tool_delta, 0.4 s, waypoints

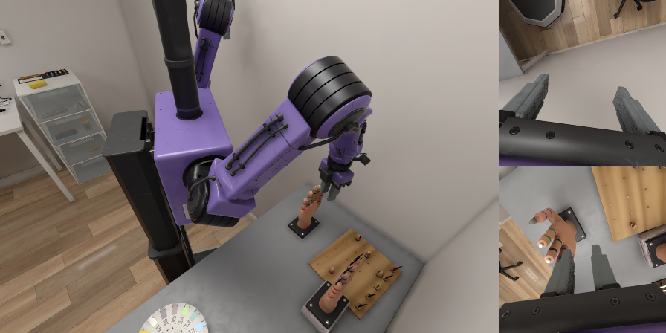R 266 572 517, 0 100 0, 41 0 -91, 27. L -104 218 1080, 0 100 0, -28 0 96, 94. Base. Camera 816, 1 66 75, 100 -1 0

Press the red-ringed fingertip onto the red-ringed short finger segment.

R467618630500499546500 L499500500500500500500 B500500500
